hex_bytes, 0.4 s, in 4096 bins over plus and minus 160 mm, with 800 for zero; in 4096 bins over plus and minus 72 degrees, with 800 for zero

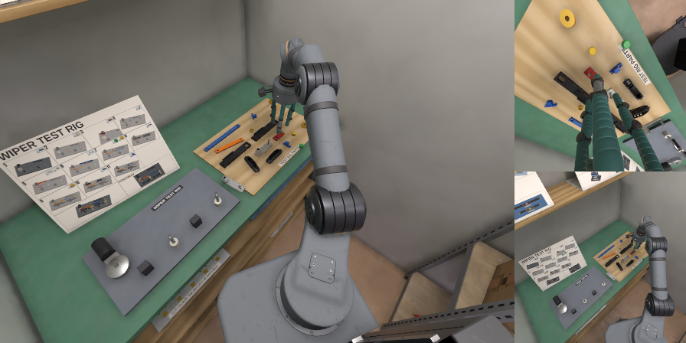R 93 639 736, -7 100 4, 76 7 -64, 54. Camera 732, 0 79 61, 100 0 0

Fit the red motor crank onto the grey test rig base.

88980B92A8017F97FC933
